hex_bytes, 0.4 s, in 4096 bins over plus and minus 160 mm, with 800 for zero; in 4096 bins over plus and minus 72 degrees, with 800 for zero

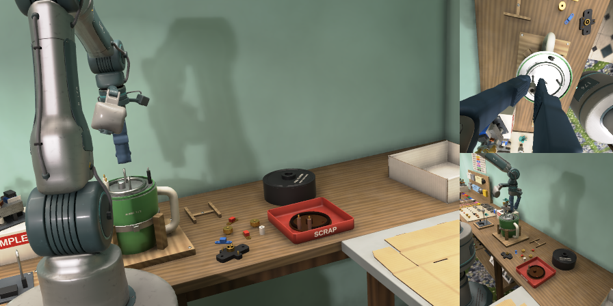R -305 443 1398, 1 100 -3, 22 -3 -98, 12. Camera 681, -3 31 95, 100 10 0

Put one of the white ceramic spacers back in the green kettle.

7F7804838800800800E70
